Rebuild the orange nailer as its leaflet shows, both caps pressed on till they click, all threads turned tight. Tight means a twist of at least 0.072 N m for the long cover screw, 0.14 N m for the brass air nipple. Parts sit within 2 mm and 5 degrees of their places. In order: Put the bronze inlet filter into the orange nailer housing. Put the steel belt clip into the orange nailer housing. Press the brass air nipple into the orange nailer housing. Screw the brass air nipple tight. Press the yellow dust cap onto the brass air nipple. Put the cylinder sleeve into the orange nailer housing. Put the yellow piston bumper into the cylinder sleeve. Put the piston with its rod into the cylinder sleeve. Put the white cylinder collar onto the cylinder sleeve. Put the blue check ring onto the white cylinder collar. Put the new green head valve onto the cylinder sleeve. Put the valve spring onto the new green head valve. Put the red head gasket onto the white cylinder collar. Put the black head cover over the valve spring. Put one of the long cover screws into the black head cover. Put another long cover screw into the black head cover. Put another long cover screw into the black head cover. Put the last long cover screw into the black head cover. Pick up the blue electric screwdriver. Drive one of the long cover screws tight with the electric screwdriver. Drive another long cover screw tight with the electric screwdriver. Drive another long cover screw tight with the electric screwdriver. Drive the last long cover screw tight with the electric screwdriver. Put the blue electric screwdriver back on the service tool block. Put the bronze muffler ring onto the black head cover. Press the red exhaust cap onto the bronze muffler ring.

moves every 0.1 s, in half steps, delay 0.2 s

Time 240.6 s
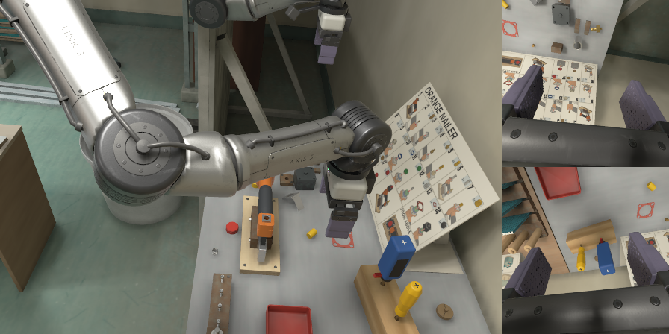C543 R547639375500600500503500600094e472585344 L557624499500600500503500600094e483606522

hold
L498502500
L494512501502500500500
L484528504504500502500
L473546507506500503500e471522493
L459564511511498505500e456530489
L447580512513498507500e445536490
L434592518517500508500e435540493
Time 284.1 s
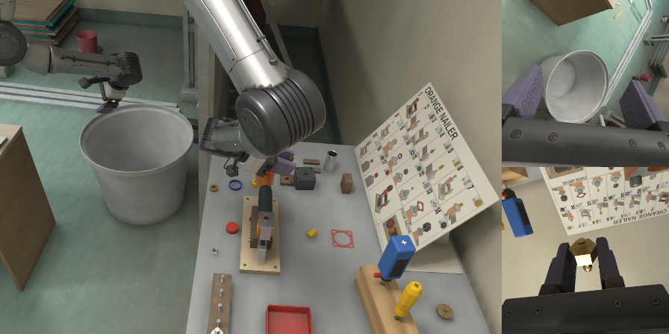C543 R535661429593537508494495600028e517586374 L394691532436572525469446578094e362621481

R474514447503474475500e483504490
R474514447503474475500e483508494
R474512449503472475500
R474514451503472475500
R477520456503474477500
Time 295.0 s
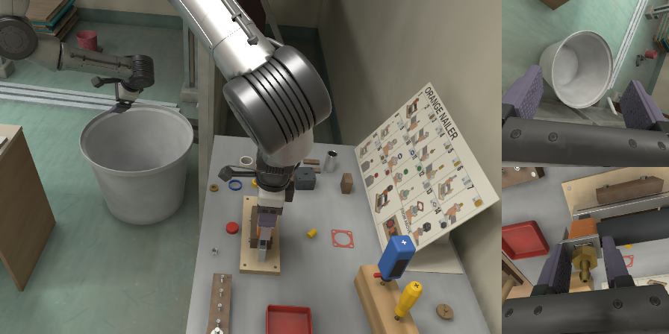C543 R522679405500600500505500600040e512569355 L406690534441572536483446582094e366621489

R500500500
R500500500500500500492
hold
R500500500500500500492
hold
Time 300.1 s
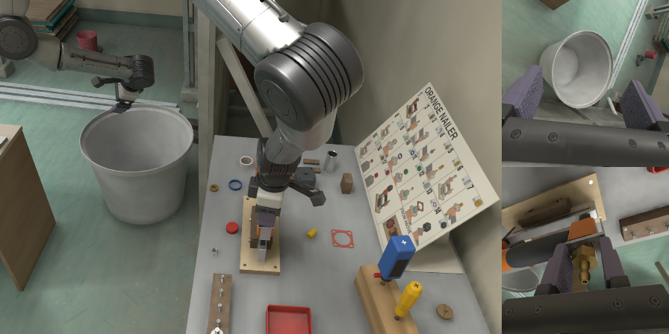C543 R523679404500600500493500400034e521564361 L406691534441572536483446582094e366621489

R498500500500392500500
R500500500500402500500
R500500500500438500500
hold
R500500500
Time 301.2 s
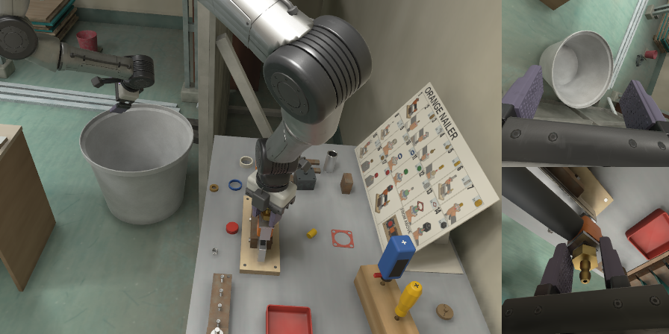C543 R522679405500600500579500439031e524562363 L406691534441572536483446582094e366621489

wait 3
R500500500500500500492
hold
hold
R500500500500546500500
R500500500500594500500
R500500500500610500500
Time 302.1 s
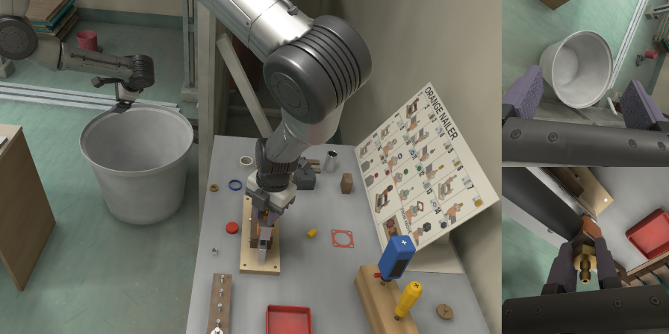C543 R522679405500600500577500436024e524562363 L406691534441572536483446582094e366621489

R500500500500610500500
R500500500500610500500e496502496
R500500500500608502500
R500500500500610502500
R500500500500610500500
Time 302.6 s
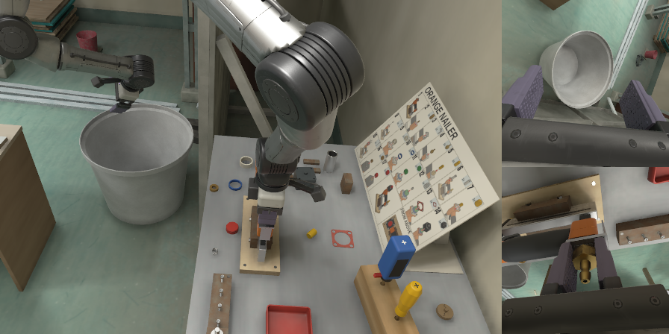C543 R522679405500600500485500401024e522563361 L406690534441572536483446582094e366621489

R500500500500610500500
R500500500500610500500
R500500500500610500500
R500500500500610500500
R500500500500610500500
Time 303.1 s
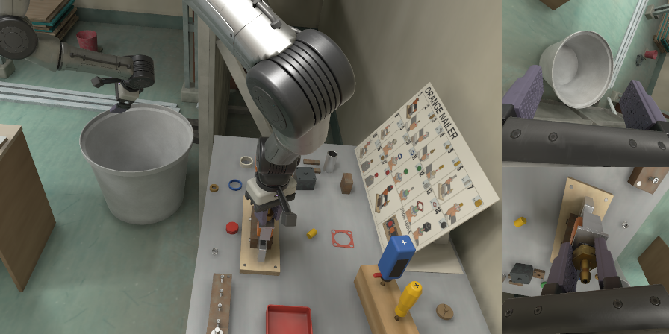C543 R522679405500600500407500463024e519565359 L406691534441572536483446582094e366621489

R500500500500610500500
R500500500502610500500
R500500500502610500500
R500500500500608500500
R500500500500608500500
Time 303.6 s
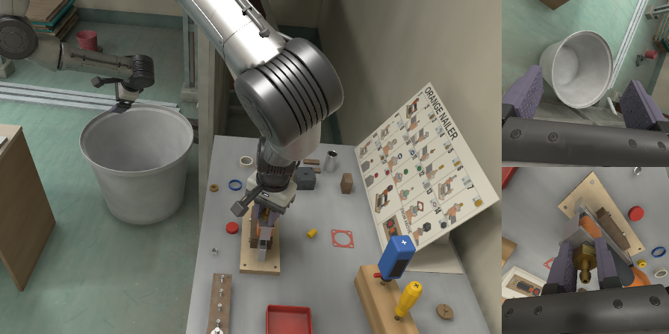C543 R522679405500600500421500561024e515567357 L406690534441572536483446582094e366621489

R500500500500610500500e491504495
R500500500500610500500
R500500500500610500500
R500500500500610500500
R500500500502610500500
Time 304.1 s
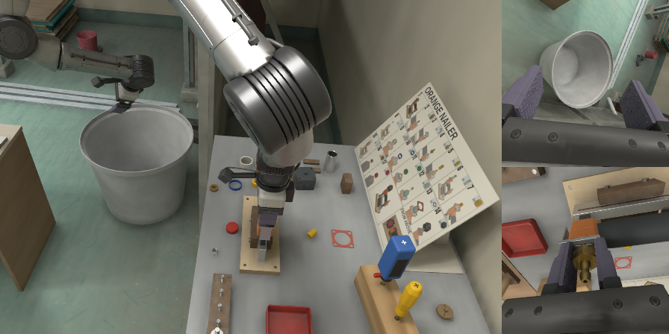C543 R522679405500600500512500599024e512569355 L406691534441572536483446582094e366621489

R500500500502602500500
R500500500500564500500
hold
hold
R500500500500500500500
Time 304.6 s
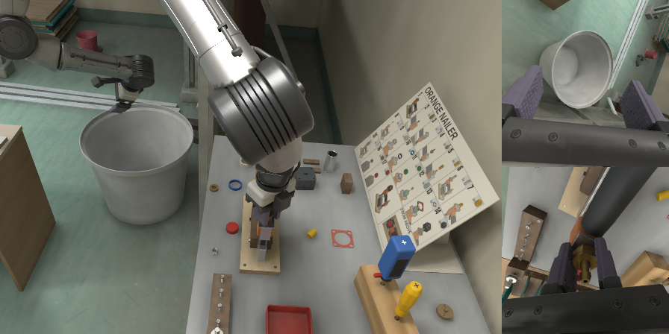C543 R522679405500600500580500560024e508571353 L406690534441572536483446582094e366621489

R500500500500500500510
hold
hold
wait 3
R500500500500494500500
R500500500500458500500
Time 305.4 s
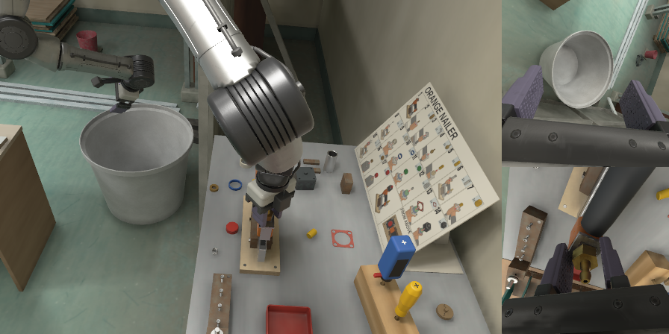C543 R522679405500600500580500560034e507571353 L406691534441572536483446582094e366621489

R500500500500420500500
R502498500500402500500
R502498500500400500500
R500500500500400500500
R498500500500400500500
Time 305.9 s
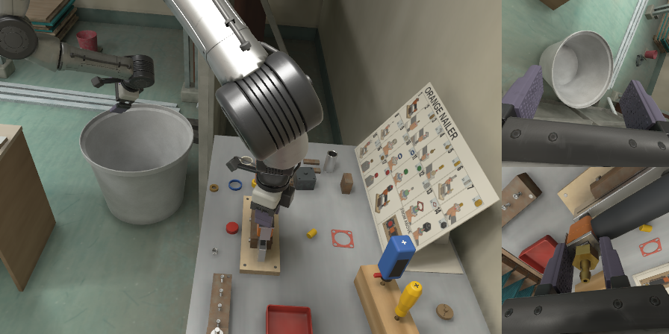C543 R523679405500600500532500595034e510570354 L406691534441572536483446582094e366621489

R500500500500398500500
R500500500500400500500
R500500500500400500500e519490510
R500500500500400500500
R502498500500398500500
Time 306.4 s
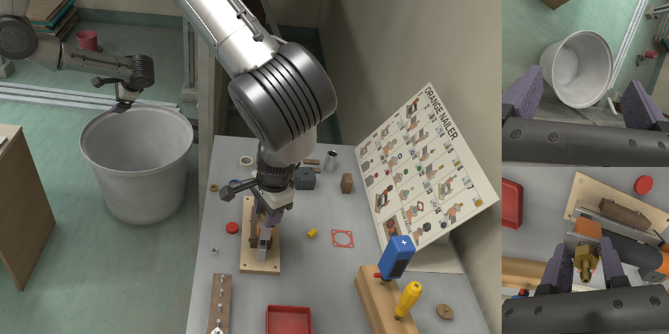C543 R522679405500600500442500581034e514568356 L406691534441572536483446582094e366621489

R500500500500398500500
R500500500500400500500
R500500500500400498500
R500500500500400498500
R500500500498400500500
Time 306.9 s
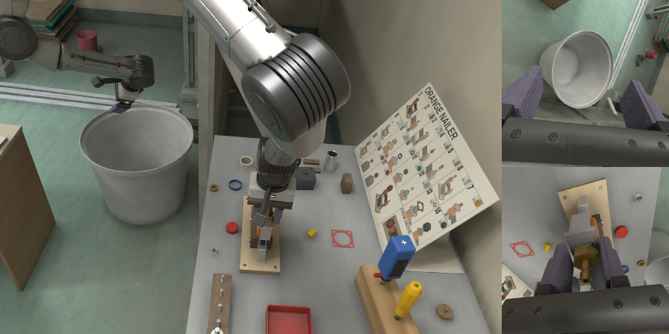C543 R523679405500600500400500500034e517566358 L406690534441572536483446582094e366621489

R500500500498400500500
R500500500500400500500
R500500500500398500500
R500498500500398500500
R500498500500400500500
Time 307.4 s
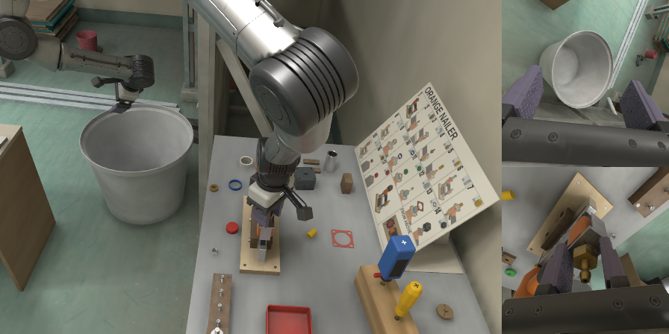C543 R522679405500600500442500418034e520565360 L406691534441572536483446582094e366621489

R500500500500408500500
R500500500500442500500
R500500500500478500500
hold
R500500500500502500492
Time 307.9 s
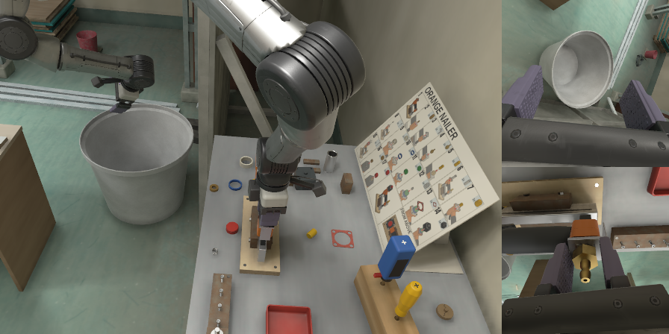C543 R522679405500600500512500401034e522563361 L406690534441572536483446582094e366621489

hold
R500500500500500500500
hold
R500500500500500500492
hold
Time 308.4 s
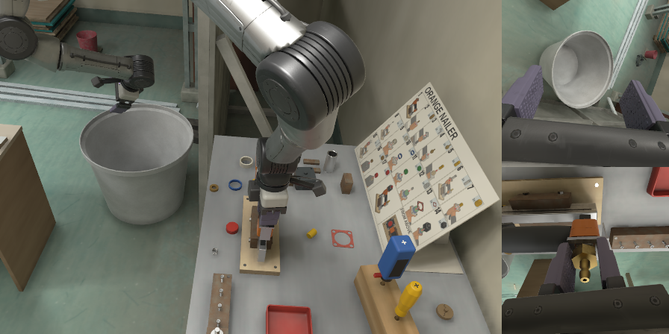C543 R522679404500600500512500401026e522563361 L406691534441572536483446582094e366621489

R500500500500500500492
hold
R500500500500508500500
R500500500500546500500
R500500500500588500500
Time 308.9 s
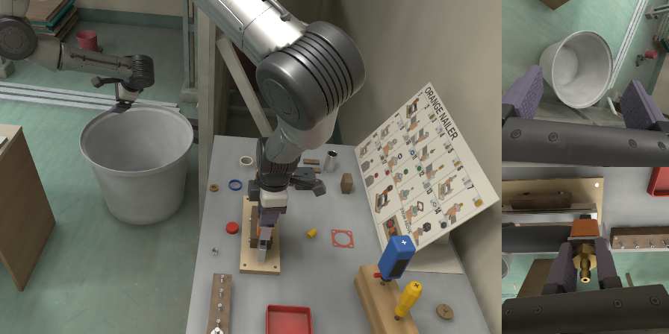C543 R522679405500600500512500401024e522563361 L406691534441572536483446582094e366621489

R500500500500606500500
R500500500500610500500e493502495
R500500500500610500500
R500500500500610500500
R500500500500612500500
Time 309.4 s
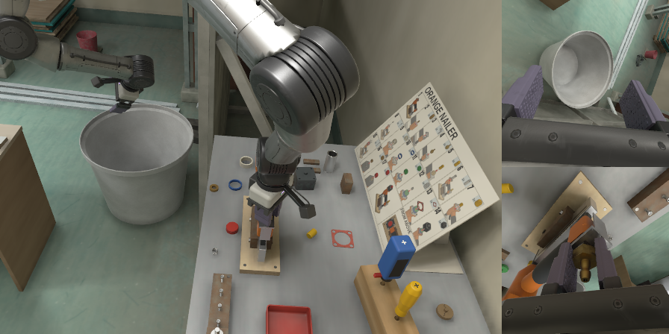C543 R522679405500600500433500426024e520564360 L406690534441572536483446582094e366621489

R500500500500612500500
R500500500500610500500
R500500500502610500500
R500500500502610500500
R500500500500610500500
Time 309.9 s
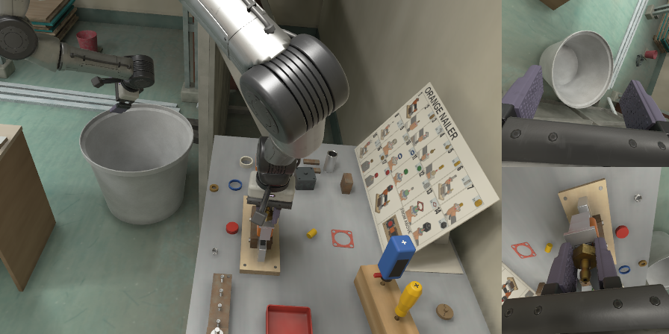C543 R522679405500600500402500521024e517566358 L406691534441572536483446582094e366621489

R500500500500610500500
R500500500500610500500e491504495
R500500500500610500500
R500500500500612500500
R500500500502612500500
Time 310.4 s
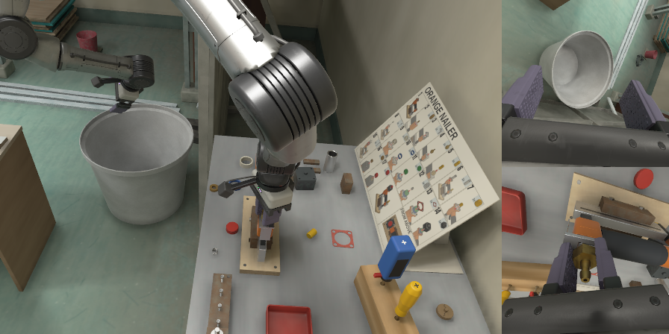C543 R522679405500600500468500595024e514568356 L406690534441572536483446582094e366621489

R500500500502610500500
R500500500500610500500
R500500500500602500500
R500500500502564500500
R500500500500522500500
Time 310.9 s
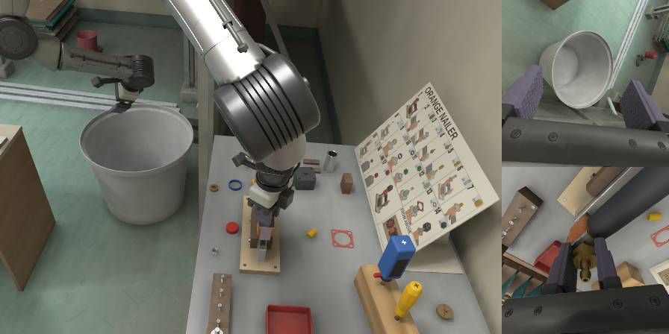C543 R522679405500600500566500575024e509570353 L406691534441572536483446582094e366621489

R500500500500504500500
hold
R500500500500500500510
hold
hold
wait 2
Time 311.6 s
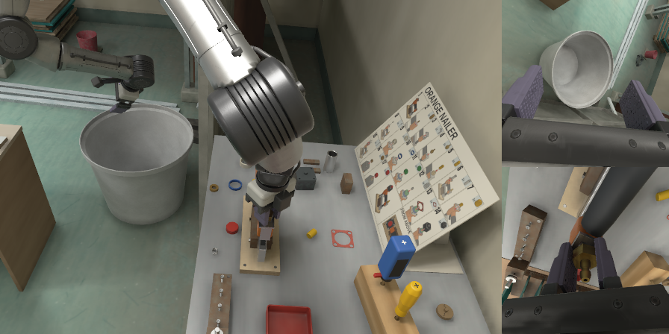C543 R522679405500600500579500561024e508571353 L406691534441572536483446582094e366621489

hold
R500500500500492500500
R500500500500458500500
R502500500500420500500
R502500500500402500500e523486509
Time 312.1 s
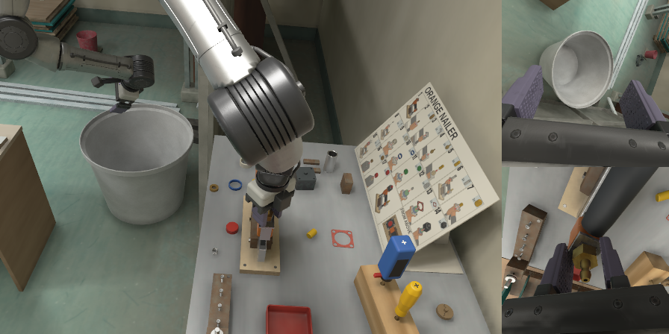C543 R522679405500600500577500563034e508571353 L406691534441572536483446582094e366621489

R500500500500400500500
R500500500500400500500
R498500498500400500500
R500500500500400500500
R500498502500400500500
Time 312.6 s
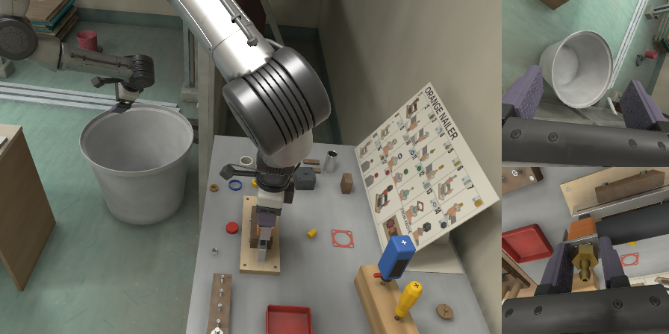C543 R522679405500600500503500600034e512569355 L406690534441572536483446582094e366621489

R500500500500400500500
R500500500500398500500
R500500500500398500500
R500498500500400500500
R500500500500400498500
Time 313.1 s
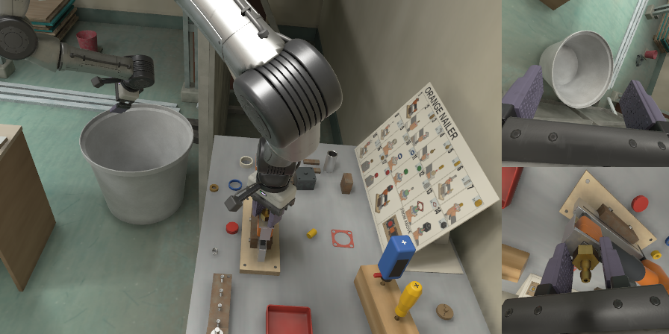C543 R522679405500600500420500560034e515567357 L406691534441572536483446582094e366621489

R500500500500400498500
R500500500500400500500
R502500500498400500500
R502500500500400500500
R500500500500398500500
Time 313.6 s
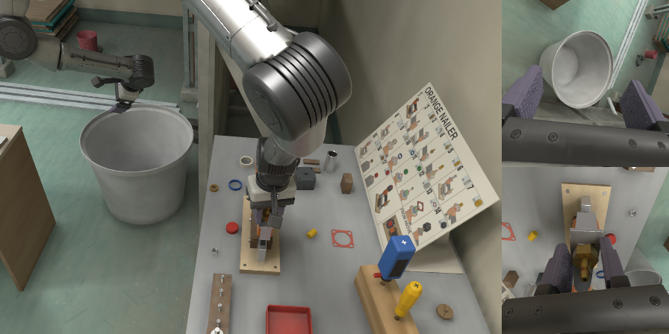C543 R522679405500600501405500470034e518565358 L406691534441572536483446582094e366621489

R500498500500398500500e515492512
R498500500500400500500
R500500500500400498500
R498500500500406500500
R500500502500442500500
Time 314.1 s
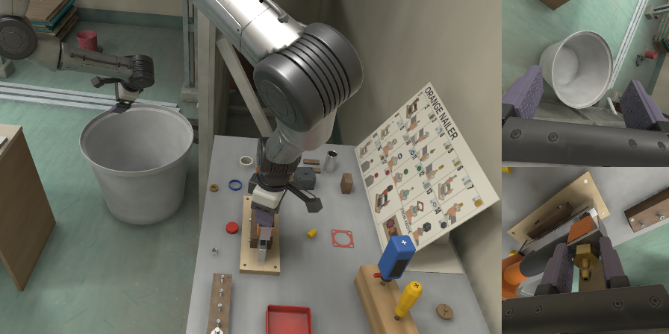C543 R523679405500600500469500405034e521564361 L406690534441572536483446582094e366621489

R502500500500480500500
hold
R500500500500500500492
hold
hold
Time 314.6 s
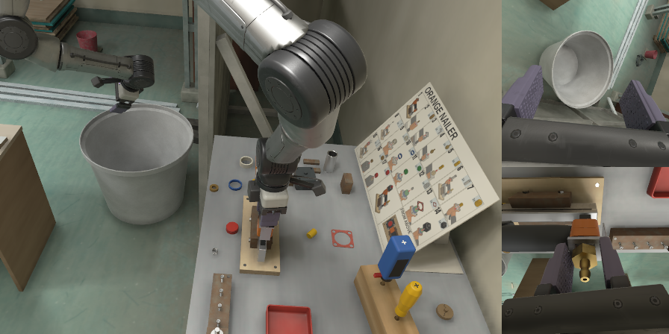C543 R522679404500600500514500401034e522563362 L406691534441572536483446582094e366621489

hold
hold
R500500500500500500492
hold
R500500500500500500492
hold
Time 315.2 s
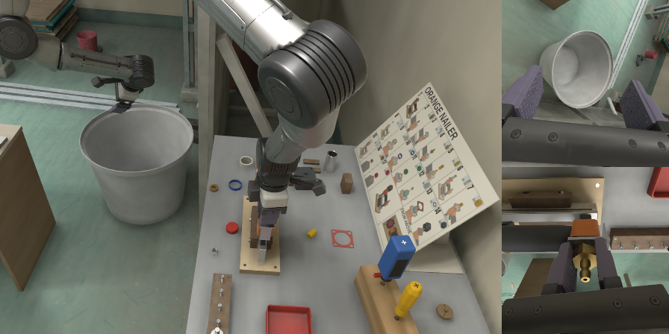C543 R522679405500600500514500401025e522563362 L406691534441572536483446582094e366621489

hold
R500500500500508500500
R500500500500546500500
R500500500500588500500
R500500500500608500500
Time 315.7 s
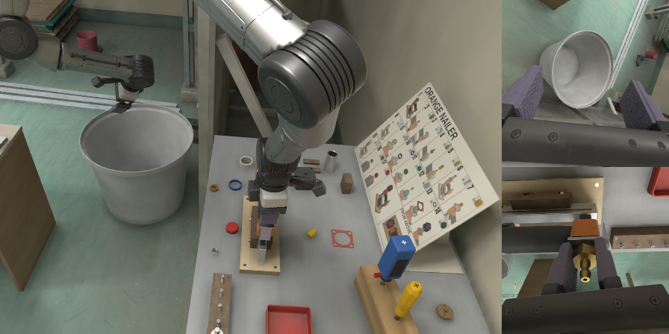C543 R522679405500600500507500400024e522563362 L406691534441572536483446582094e366621489

R500500500500610500500
R500500500500610500500
R500500500500610500500
R500500500500610500500
R500500500500610500500
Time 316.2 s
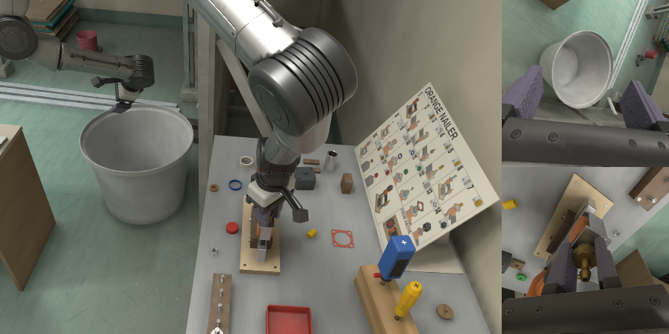C543 R522679405500600500420500440024e519565359 L406691534441572536483446582094e366621489

R500500500500610500500
R500500500502610500500
R500500500502610500500
R500500500500610500500e493502495
R500500500500612500500
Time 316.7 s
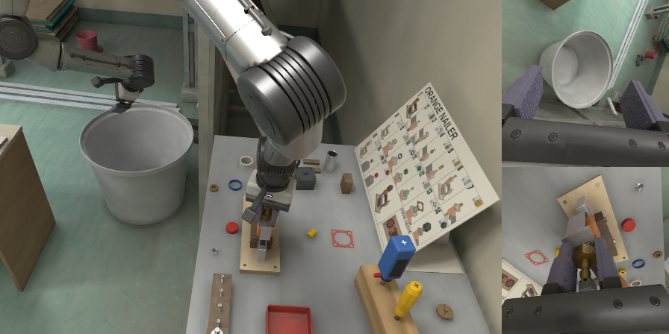C543 R522679405500600500408500539024e516566357 L406690534441572536483446582094e366621489

R500500500500612500500
R500500500500610500500
R500500500502610500500
R500500500502610500500
R500500500500610500500
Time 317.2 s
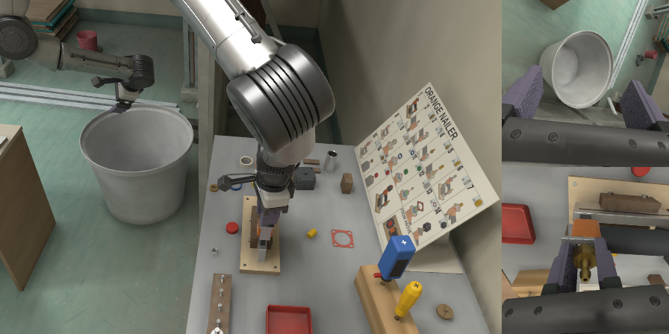C543 R522679405500600500487500599024e513568355 L406690534441572536483446582094e366621489

R500500500500610500500
R500500500502604500500e487506493
R500500500502564500500
R500500500500522500500
R500500500500504500500
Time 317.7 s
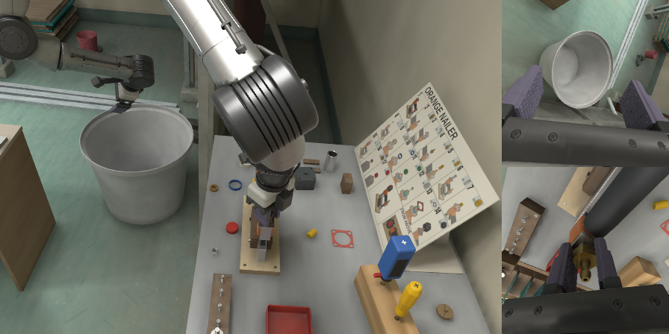C543 R522679405500600500575500566024e509571353 L406690534441572536483446582094e366621489

hold
R500500500500500500510
hold
hold
hold
hold
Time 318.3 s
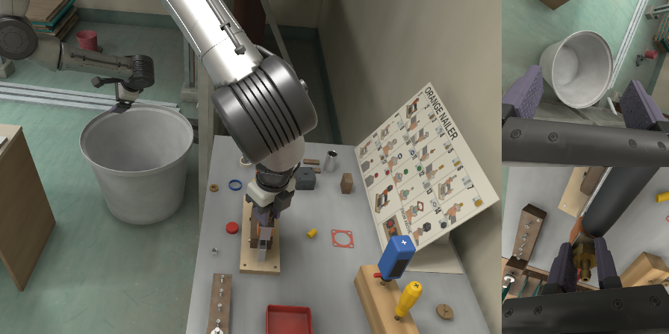C543 R522679405500600500578500563024e508571353 L406691534441572536483446582094e366621489

hold
R500500500500492500500
R500500500500458500500
R500498500500420500500
R502498500500402500500
